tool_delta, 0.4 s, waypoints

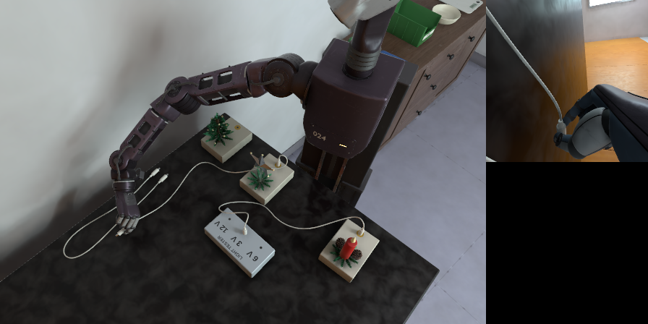R -357 1030 477, -44 75 -50, 67 -11 -74, 2, tips 13 30 103, 14 53 105, 5 36 55, -8 33 50, -18 33 45. Base. Camera 2071, 0 82 57, 100 0 0

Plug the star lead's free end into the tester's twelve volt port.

R523533462493525526498t500502500i500496499m500501500r500502498l500501500 B500500500
